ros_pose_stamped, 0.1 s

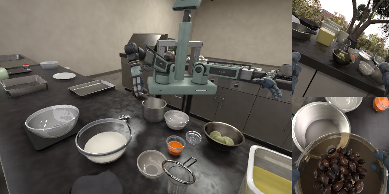R 507 -385 172, 30 24 -92, 93 -28 23, 111, tips 0 -67 147, 12 63 147, -12 60 148. L 545 332 208, 69 -72 -7, -63 -64 43, 126, tips 0 75 145, 12 -74 147, -12 -74 147. Camera 1262 -418 492, -90 7 -42, 6 100 3
right_pose: {position: {x: 0.5075, y: -0.3847, z: 0.1718}, orientation: {x: -0.775, y: -0.600, z: -0.195, w: 0.003}}
right_gripper: {position: 0.1112}
right_thumb: {thumb_x: 0.0000, thumb_y: -0.0669, thumb_z: 0.1466}
right_index: {index_x: 0.0115, index_y: 0.0631, index_z: 0.1469}
right_middle: {middle_x: -0.0115, middle_y: 0.0597, middle_z: 0.1475}
left_pose: {position: {x: 0.5454, y: 0.3315, z: 0.2083}, orientation: {x: 0.720, y: -0.130, z: 0.551, w: 0.402}}
left_gripper: {position: 0.1261}
left_thumb: {thumb_x: 0.0000, thumb_y: 0.0752, thumb_z: 0.1454}
left_index: {index_x: 0.0115, index_y: -0.0741, index_z: 0.1465}
left_middle: {middle_x: -0.0115, middle_y: -0.0741, middle_z: 0.1465}

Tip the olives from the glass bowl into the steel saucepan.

right_pose: {position: {x: 0.5074, y: -0.3837, z: 0.1720}, orientation: {x: -0.776, y: -0.600, z: -0.195, w: 0.002}}
right_gripper: {position: 0.0962}
right_thumb: {thumb_x: 0.0000, thumb_y: -0.0383, thumb_z: 0.1510}
right_index: {index_x: 0.0115, index_y: 0.0254, index_z: 0.1475}
right_middle: {middle_x: -0.0115, middle_y: 0.0272, middle_z: 0.1473}
left_pose: {position: {x: 0.5455, y: 0.3318, z: 0.2082}, orientation: {x: 0.720, y: -0.130, z: 0.551, w: 0.402}}
